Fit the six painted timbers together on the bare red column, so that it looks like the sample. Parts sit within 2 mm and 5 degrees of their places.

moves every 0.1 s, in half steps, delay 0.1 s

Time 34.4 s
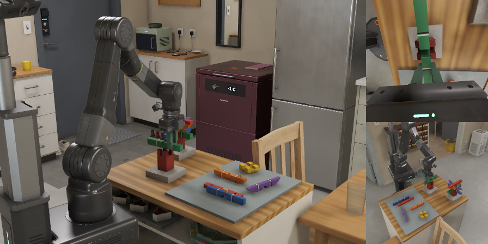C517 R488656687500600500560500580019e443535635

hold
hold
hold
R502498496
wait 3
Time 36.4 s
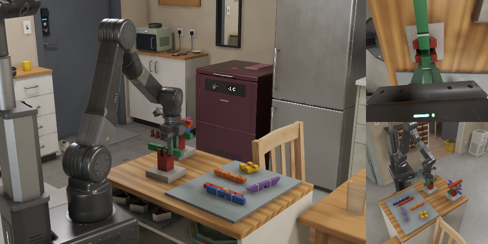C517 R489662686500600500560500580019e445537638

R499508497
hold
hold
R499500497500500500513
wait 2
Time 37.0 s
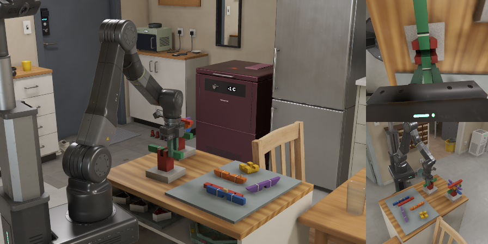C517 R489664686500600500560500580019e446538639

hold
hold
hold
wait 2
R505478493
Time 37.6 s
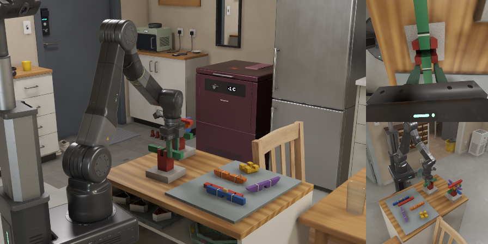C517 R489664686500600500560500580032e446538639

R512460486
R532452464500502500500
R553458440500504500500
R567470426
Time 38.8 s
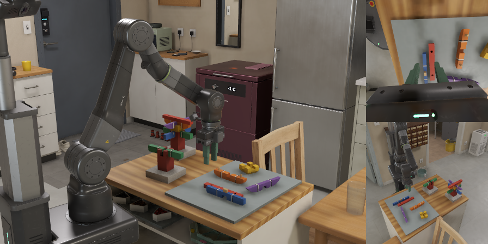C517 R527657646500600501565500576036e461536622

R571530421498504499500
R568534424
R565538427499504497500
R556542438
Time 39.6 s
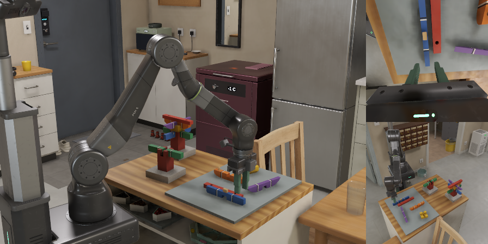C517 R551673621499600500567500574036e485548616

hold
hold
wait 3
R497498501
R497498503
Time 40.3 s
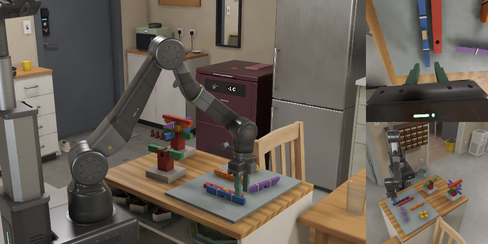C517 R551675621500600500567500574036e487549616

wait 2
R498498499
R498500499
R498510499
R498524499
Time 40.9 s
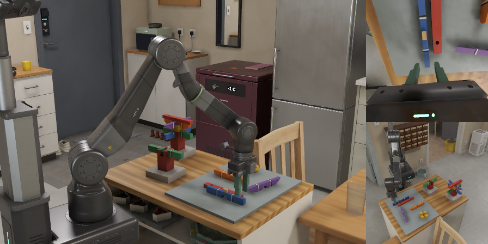C517 R551675621500600500567500574036e487549617

R498532499
R498534499
R497528501
R497520501
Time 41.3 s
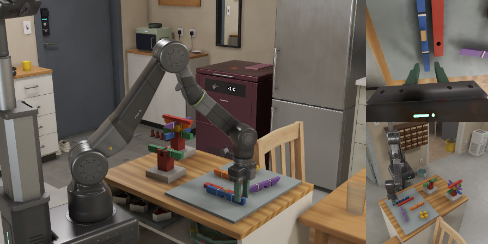C517 R551681621500600500567500574036e490552618

R498508499
hold
hold
hold
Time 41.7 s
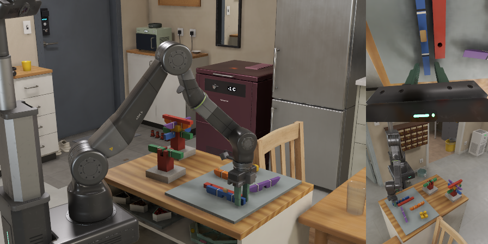C517 R551684621500600500567500574036e492554618

R497498501500502500464
hold
hold
hold
hold
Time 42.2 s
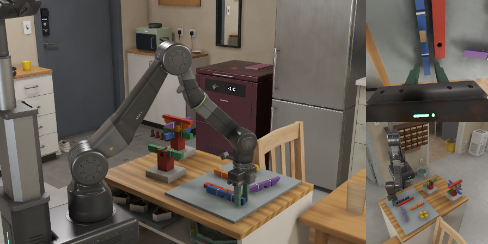C517 R551684621500600500568500573036e492554618

hold
hold
hold
R497488501500498500500
R494468504500496500500
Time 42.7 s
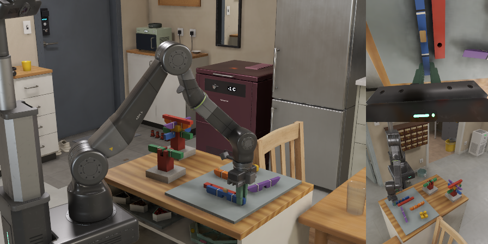C517 R551684621500600500568500573013e492554618

R486444518501490498500
R475428535501482498500
R462426551500472500500
R455434562499466502500
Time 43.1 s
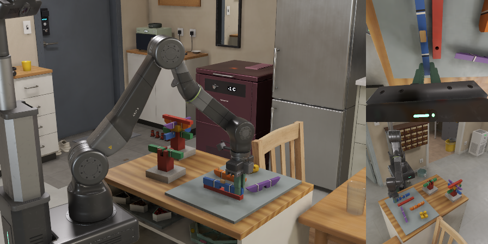C517 R548674625500600500562499579013e484547618

R453446567500464500500
R453456567500462500500
R452464565500462500500
R453468567500462500500
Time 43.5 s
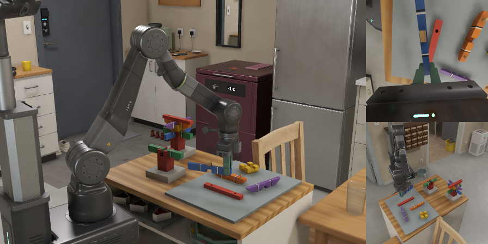C517 R538662639500600500539500592013e472541621

R453472567502462501500
R453476567501464503500
R454478565499464502500
R454480565500462500500
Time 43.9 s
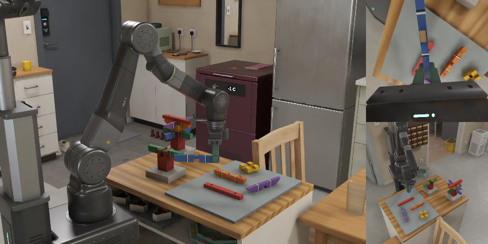C517 R528656653500600500511500599013e463538625

R452482565502462501500
R452486565502462501500
R453488567500464500500
R453490567500464500500
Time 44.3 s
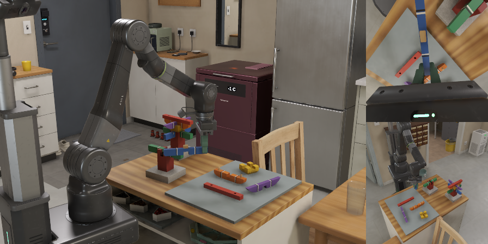C517 R518652668500600500482500598013e456536629

R454492565502462501500
R454494563502462501500
R454496565500464500500
R454498565500464500500
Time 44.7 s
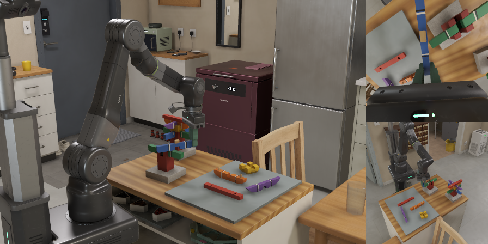C517 R508650682500600500456500590013e452537634

R452500565500462500500
R454502563502462501500
R458508561502466501500
R464512552500470500500
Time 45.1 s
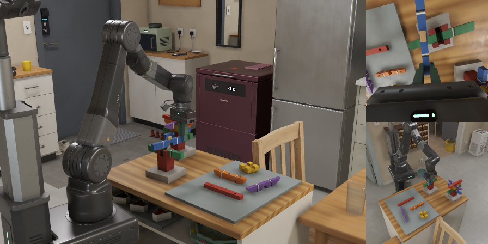C517 R498651697500600500432501574013e448539640

R471516538500478500500
R482522523502486501500
R491518511502492501500
hold
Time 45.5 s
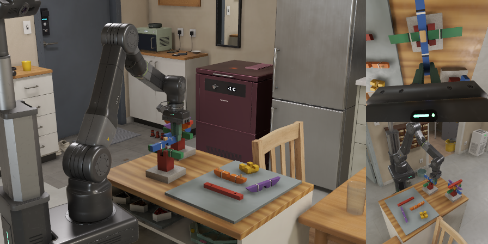C517 R492655707500600500420500560013e447542647

R499500497
hold
hold
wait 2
R500498496
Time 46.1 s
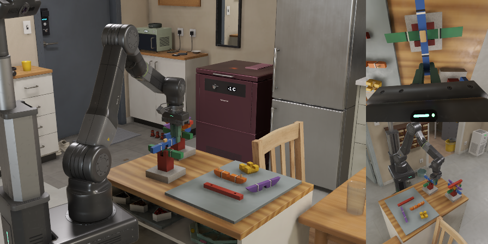C517 R492656707500600500420500560013e447542647

R500498494
hold
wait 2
R499500497
R499504497
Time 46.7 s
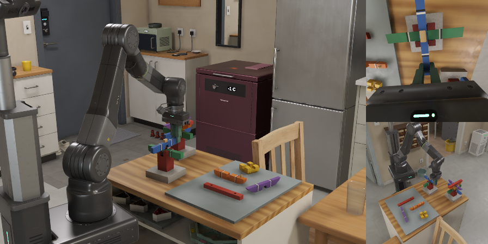C517 R492656706500600500420500560013e447542647

R499506497
R501508498
R501510498
R499510497
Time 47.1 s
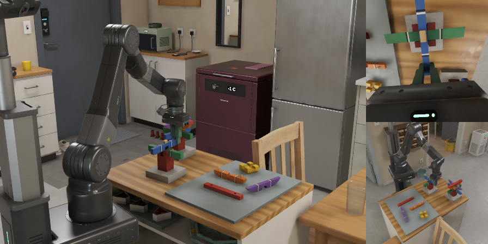C517 R492657706500600500420500560013e447542648

R499512497
R499510497
R499510497
R499510497
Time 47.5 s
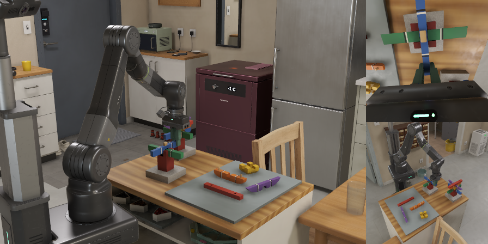C517 R492660706500600500420500560013e448543649

R500510496
R500510496
R501508498
R501508498
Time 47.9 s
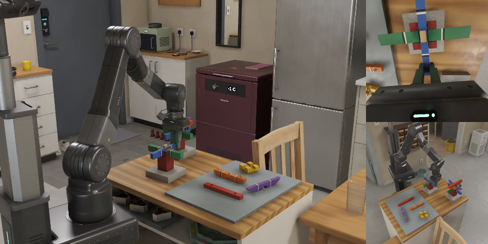C517 R492663706500600500420500560013e448544650

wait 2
R499498497
hold
R499498497500500500500
hold
R501498498500500500513
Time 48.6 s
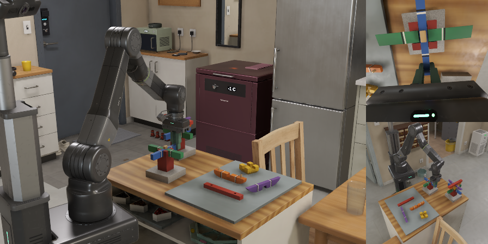C517 R492664706500600500420500560013e448545651

hold
hold
R499498497
hold
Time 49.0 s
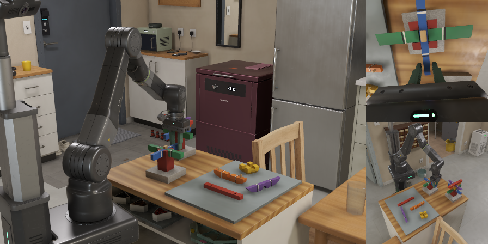C517 R492664706500600500420500560026e449545651

hold
R499480497
R502464496
R516460493501502498500
R533468492500506500500
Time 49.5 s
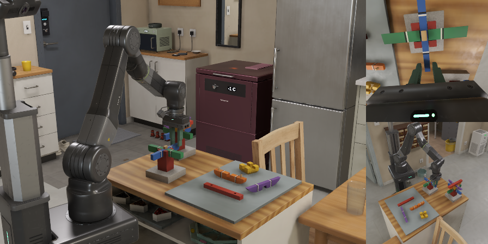C517 R492659706500600500420500560026e448543649

R557484489500510500500
R578502484500512500540
R592512482500514500540
R596518481500516500540
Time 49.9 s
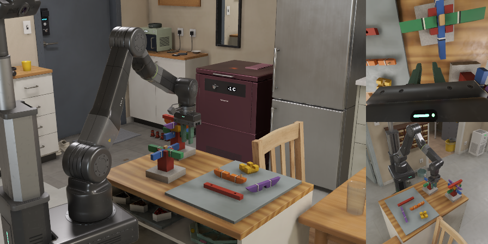C517 R506657704500600500425500566026e453544648

R596520481500516500540
R598518482501516498540
R598518482501516498521
R596520481501514498500
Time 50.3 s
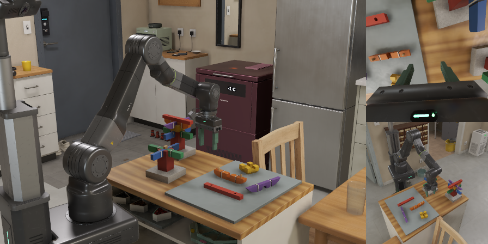C517 R528661700500600500433500575071e466551651

R598520482501514498500
R598520482500516500500
R596520481500516500500
R591522483501514498500
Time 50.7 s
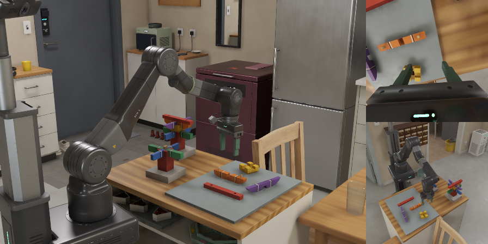C517 R550666697499600500442500582072e479562652

R578520484501512498500
R562522486501510498500
R541522491500508500500
R521522496
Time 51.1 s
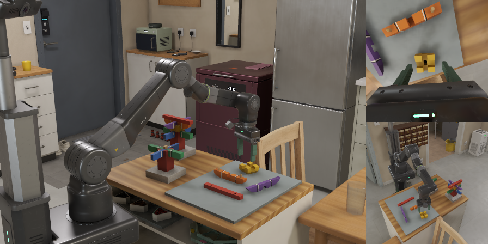C517 R566671694500600500450500586072e491573653

R507514499
R500504500501500498500
hold
hold
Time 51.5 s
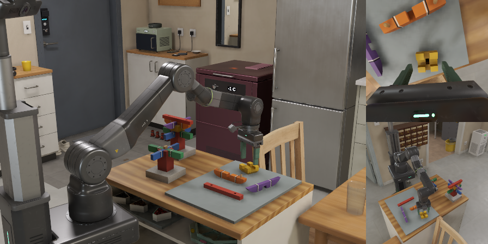C517 R567674694500600500451500587072e493576653

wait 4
R498498499
hold
hold
R498512499500500500496
R498526499
R498534499
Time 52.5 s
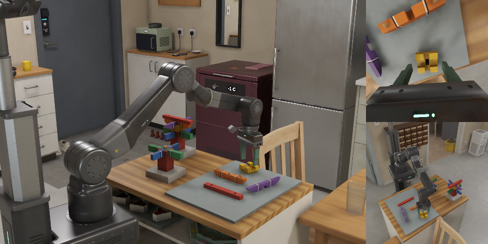C517 R567676694500600500451500587072e493577654

R498536499
R498530499
R500520500
R498510499
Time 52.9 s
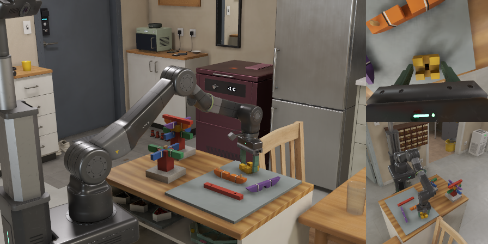C517 R567683694500600500451500587068e495581655

hold
hold
hold
R499498497500500500478
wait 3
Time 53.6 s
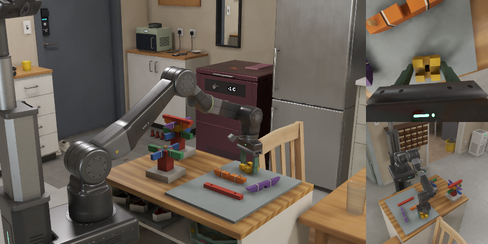C517 R567684694500600500451500587068e495581655

hold
hold
R496486500
R494466500
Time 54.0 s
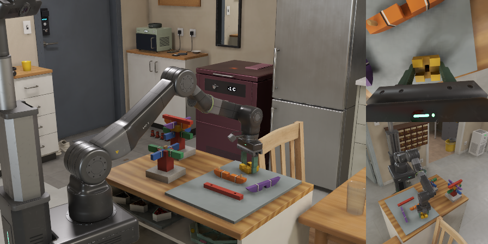C517 R567683694500600500451500587057e495580655

R478444500500498500500
R456426497500494500500
R434422499500490500500
R416428498500488500500
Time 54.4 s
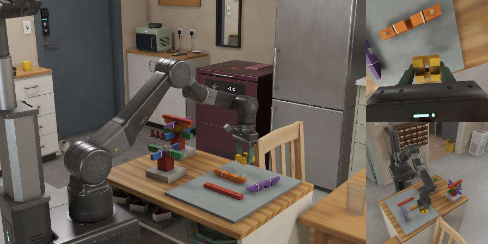C517 R561671694500600500448500585057e490572653

R406442498500488500500
R400450496500486500500
R398458497499486502500
R393462497499486502500
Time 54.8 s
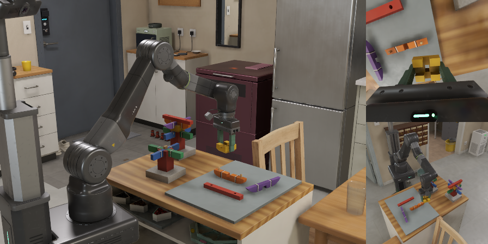C517 R540659694501600500440500580057e475556648

R393468497499486502500
R391472496500486500500
R391478496500484500500
R389482496499484502500
